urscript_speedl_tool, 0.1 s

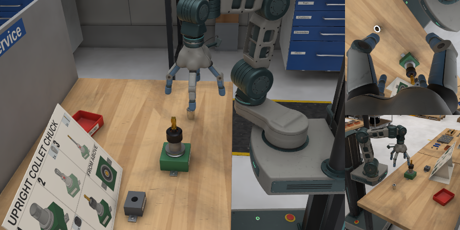R 38 629 1013, 0 100 0, -13 0 -99, 150, tips 0 -84 158, 85 0 158, 0 85 158, -85 0 158. Base. Camera 834, -3 58 81, 100 5 0

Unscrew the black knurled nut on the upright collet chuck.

speedl(in_tool([-0.066, 0.152, -0.016, 0.01, 0.01, 0.66]), a=5)
rq_move(39)
set_thumb([0.000, 0.061, -0.008])
set_index([-0.060, 0.000, -0.004])
set_middle([0.000, -0.061, -0.004])
set_ring([0.061, 0.000, -0.004])
set_base([0.000, 0.000, 0.00])
